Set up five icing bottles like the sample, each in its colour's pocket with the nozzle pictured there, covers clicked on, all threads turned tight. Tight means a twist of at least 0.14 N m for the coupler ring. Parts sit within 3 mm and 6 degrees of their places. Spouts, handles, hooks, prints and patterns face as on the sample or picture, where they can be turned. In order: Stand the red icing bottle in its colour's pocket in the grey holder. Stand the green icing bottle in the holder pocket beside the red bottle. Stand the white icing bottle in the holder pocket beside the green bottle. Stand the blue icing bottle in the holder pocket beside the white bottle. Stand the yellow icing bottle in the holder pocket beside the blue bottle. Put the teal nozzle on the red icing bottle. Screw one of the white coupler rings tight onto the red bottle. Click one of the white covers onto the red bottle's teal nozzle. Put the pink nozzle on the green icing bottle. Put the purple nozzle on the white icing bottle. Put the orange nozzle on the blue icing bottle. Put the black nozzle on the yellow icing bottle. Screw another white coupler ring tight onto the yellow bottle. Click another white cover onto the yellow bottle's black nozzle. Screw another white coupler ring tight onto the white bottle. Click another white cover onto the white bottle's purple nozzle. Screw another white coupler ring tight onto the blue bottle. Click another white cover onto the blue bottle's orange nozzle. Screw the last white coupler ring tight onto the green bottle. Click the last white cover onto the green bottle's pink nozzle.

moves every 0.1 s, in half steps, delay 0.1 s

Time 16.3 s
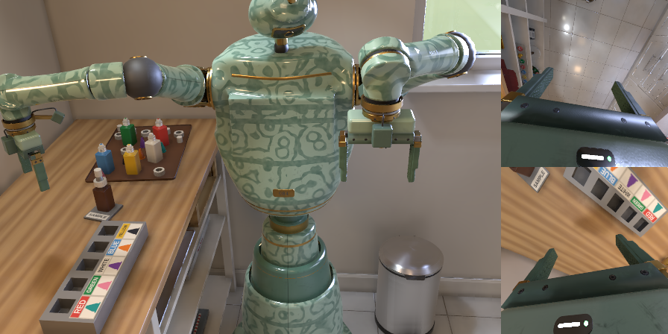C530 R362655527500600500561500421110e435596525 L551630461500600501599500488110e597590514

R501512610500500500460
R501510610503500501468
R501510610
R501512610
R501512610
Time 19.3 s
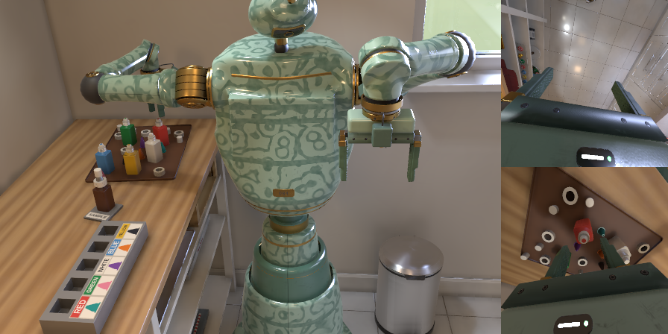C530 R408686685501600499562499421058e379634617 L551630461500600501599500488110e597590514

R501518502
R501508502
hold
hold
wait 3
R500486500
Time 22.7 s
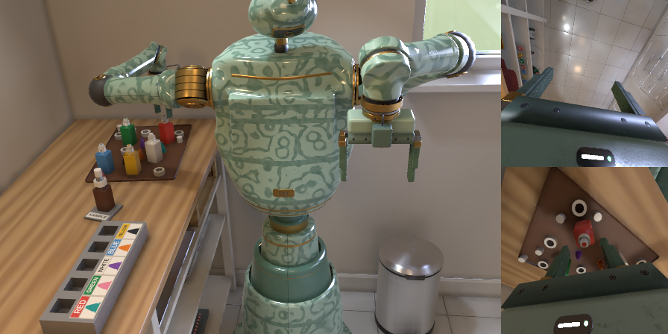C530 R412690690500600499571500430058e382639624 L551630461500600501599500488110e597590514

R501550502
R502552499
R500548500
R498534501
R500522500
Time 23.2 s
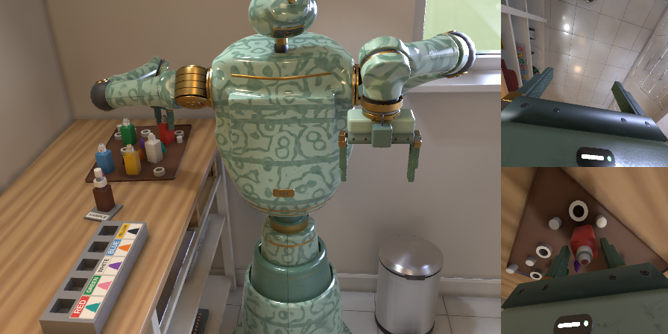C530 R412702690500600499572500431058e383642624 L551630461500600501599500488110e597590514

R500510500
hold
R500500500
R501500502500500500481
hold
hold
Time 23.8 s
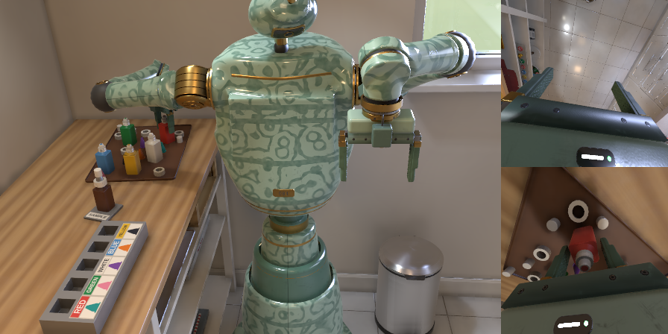C530 R412704690500600499572500431046e383643624 L551630461500600501599500488110e597590514

hold
hold
R502500499500502500497
hold
R500500500500500500497
R500500500500498500497
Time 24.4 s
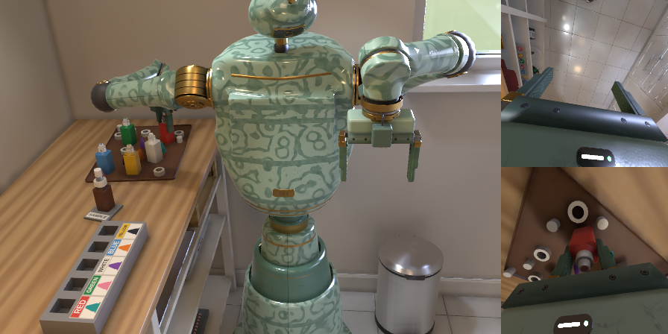C530 R412704690500600500571500430041e383643624 L551630461500600501599500488110e597590514

R500500500500500500497
R500496500500500500497
R500484500500500500497
R500468500500500500497
R494440492500498500497
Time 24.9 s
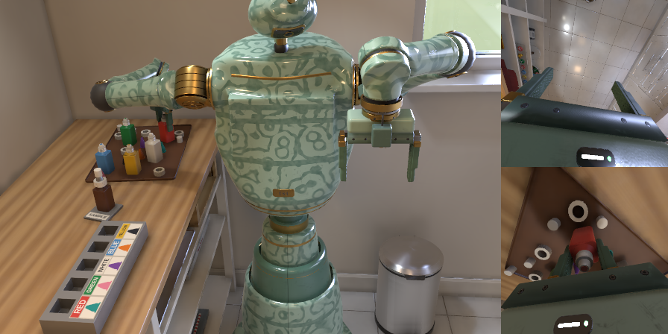C530 R412702690500600499572500430041e383643624 L551630461500600501599500488110e597590514

R486418478500498500497
R472420456500496500497
R458436432500494500497
R448452417500492500497
R442464411500492500497
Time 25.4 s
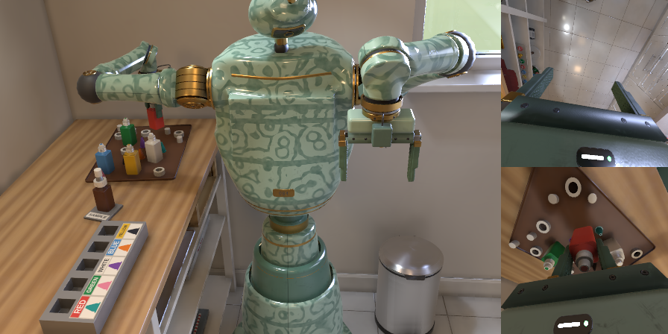C530 R403683677499600500575501434041e377628609 L551630461500600501599500488110e597590514

R440470407499492498497
R441470409499492498497
R441470409498490501500e518428400
R443472408498490501497e525440406
R445472407498492501500
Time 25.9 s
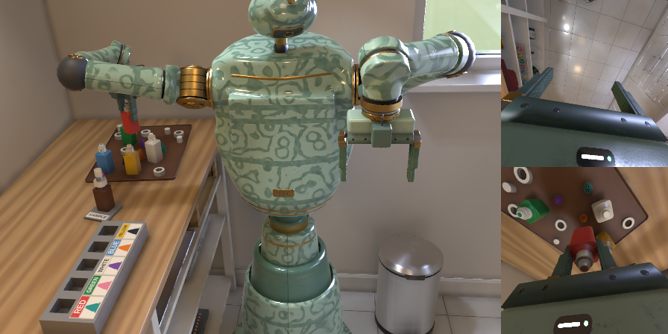C530 R388676654500600500579500439041e378611586 L551630461500600501599500488110e597590514

R445472407500492500500
R447474403499492498500
R452476403497492499500
R457478401498492501500
R462480398498490501500
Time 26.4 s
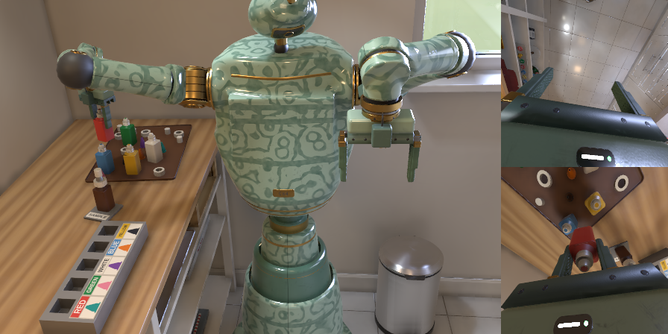C530 R373670628500600500584500445041e388601561 L551630461500600501599500488110e597590514

R468484395498490501500
R470486391498492501500
R477488390498492501500
R481492390498490501500
R488494391497490499500
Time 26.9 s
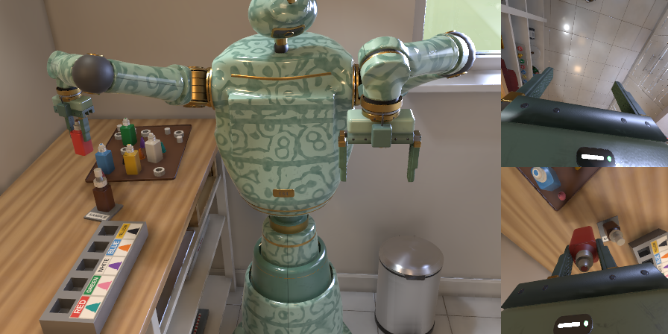C530 R365666596499600500589501454041e407597538 L551630461500600501599500488110e597590514

R494496388497492499500
R501500389498492501500
R505502389498490501500
R510504389500492500500
R512508390499492498500
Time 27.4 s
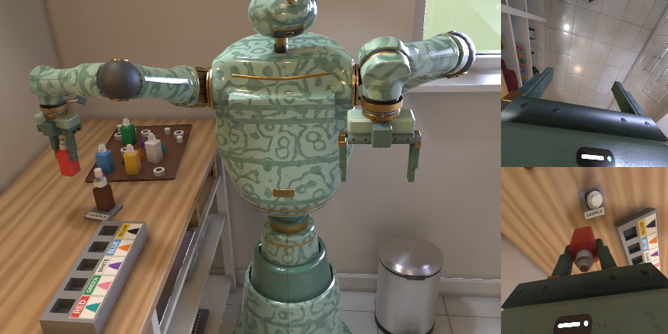C530 R364666569500600500592501461041e422598529 L551630461500600501599500488110e597590514

R517510390497492499500
R520510391497492499500
R522510391498492501500
R523510393498492501500
R522510391497492499497e538504491
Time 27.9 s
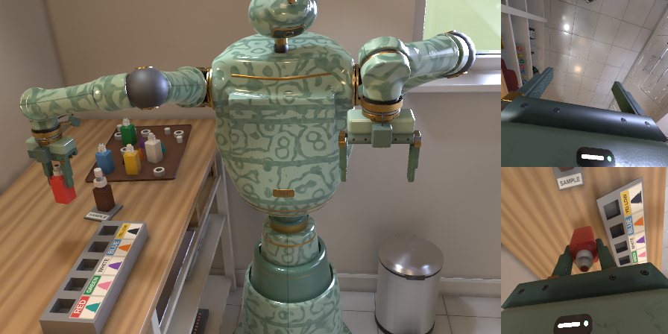C530 R369670539500600501595501468041e437601522 L551630461500600501599500488110e597590514

R521510392497492499497e529504494
R521510392497492499497
R521510392497492499497
R522510391498490501497
R521510392498490501497
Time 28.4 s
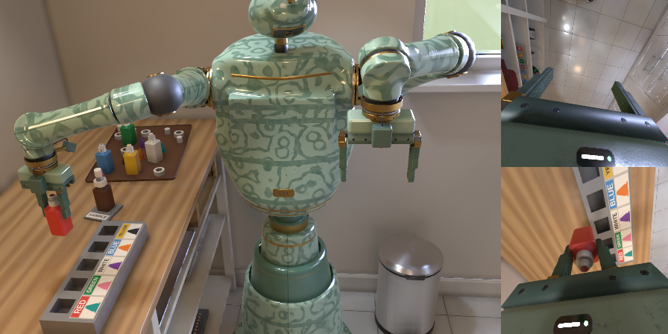C530 R375673509500600500597500475041e445604519 L551630461500600501599500488110e597590514

R521510394497492499497
R520510395499492498497
R518512400500492500500
R518518409497494499497
R512538428496496500497
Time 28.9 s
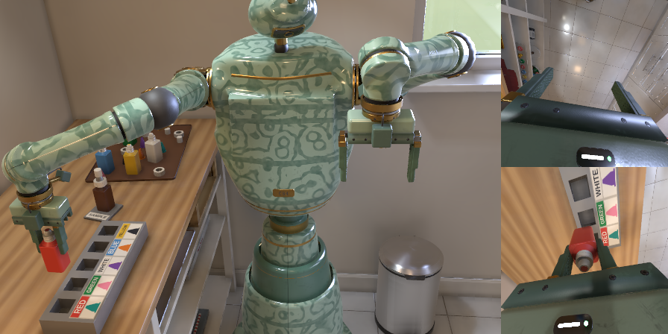C530 R380677480500600501599500483041e442611518 L551630461500600501599500488110e597590514

R506556452497496499497
R502552474497498499497
R498534492498500501500
R496516502
R497504504
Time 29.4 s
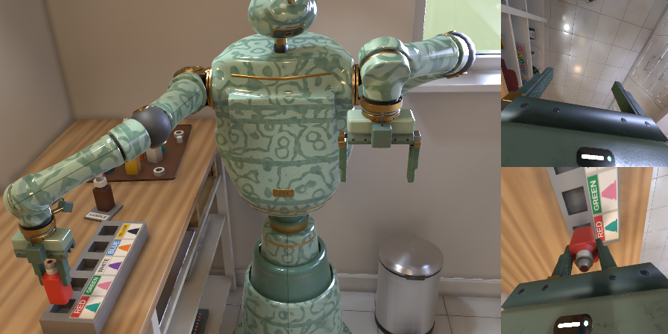C530 R382690470500600500599500485041e437622517 L551630461500600501599500488110e597590514

hold
hold
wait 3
R500498500
R500500500
R500506500
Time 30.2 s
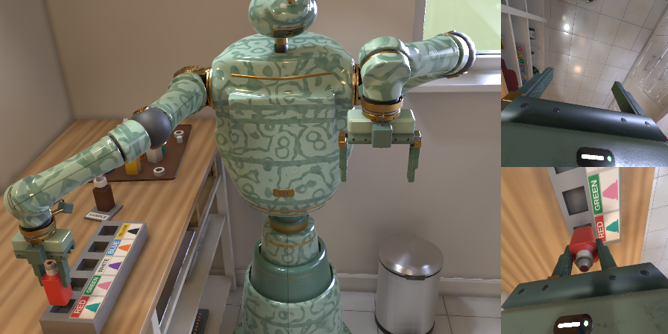C530 R382690470500600500599500485041e436622517 L551630461500600501599500488110e597590514

R498514501
R498520501e494506501
R498524501
R500524500
R503526501
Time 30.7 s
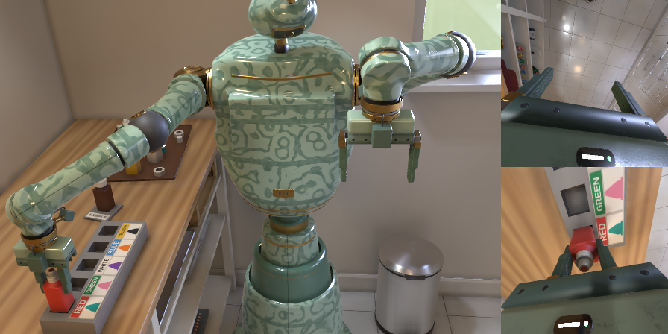C530 R381695470500600500599500485041e435625517 L551630461500600501599500488110e597590514

R501526502
R501522502
R501514502
R501508502500500500512
R501502502
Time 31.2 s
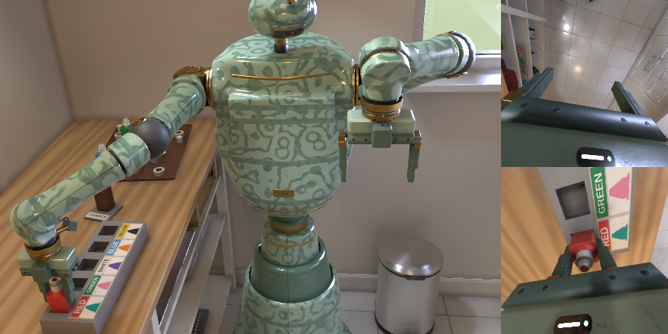C530 R381701470500600500599500485042e435629517 L551630461500600501599500488110e597590514

hold
R500500500
hold
hold
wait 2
R501484502
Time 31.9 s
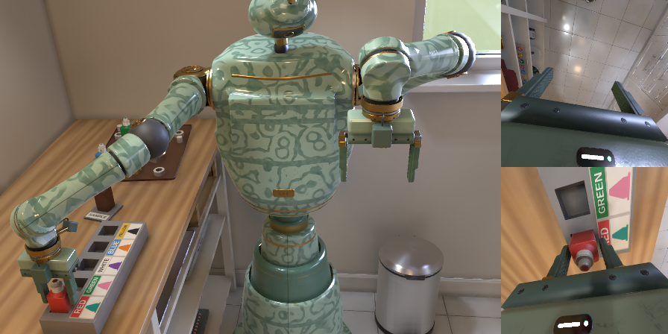C530 R381702470500600500599500485053e434629517 L551630461500600501599500488110e597590514

R501468502
R501442502
R499422507
R495414521
R494422539
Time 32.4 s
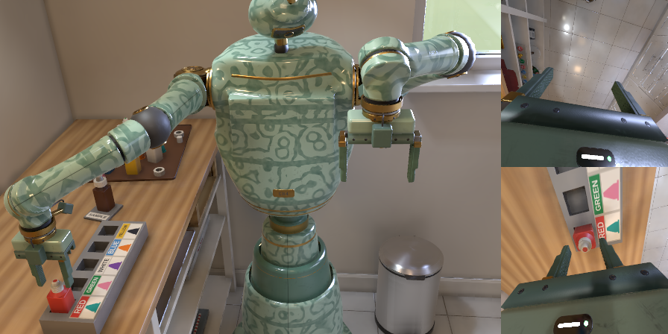C530 R381688471499600500599500485053e436622517 L551630461500600501599500488110e597590514

R492444563e531444504
R489466582500502500500
R486484598
R485492605502502499500
R482496609
